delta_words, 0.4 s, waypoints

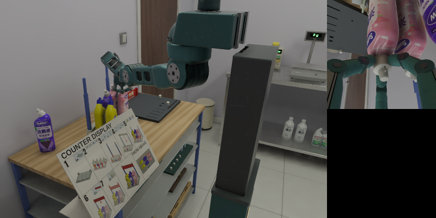R -227 480 1353, -10 76 64, -91 -33 25, 24, tips 0 -20 152, 18 10 152, -18 11 152. Base. Camera 718, 1 41 91, 100 -2 0

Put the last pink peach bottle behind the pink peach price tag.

R left 1 up 4 tipaway 0 close 15t500529482i465480471m535479472 B500500500
